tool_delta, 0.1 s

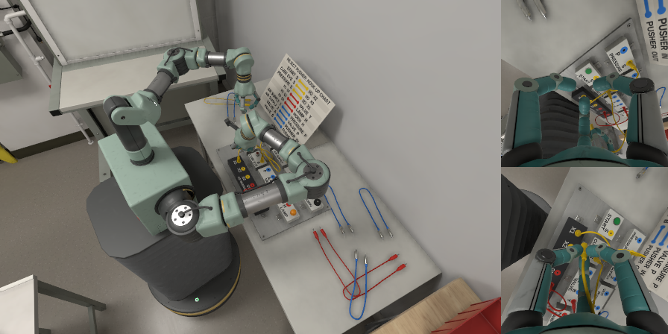R -33 873 718, -18 92 36, 89 0 45, 6, tips 0 -11 145, 8 6 144, -10 5 145. L -18 875 935, 5 98 -17, 95 0 30, 28, tips 0 22 133, 19 -11 132, -19 -11 132. Base. Camera 1044, 0 82 57, 100 0 0

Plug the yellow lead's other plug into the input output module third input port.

R468496499505475459517t500523485i472483476m530483475 L495530493500509499501t500501500i500500500m500500500 B500500500
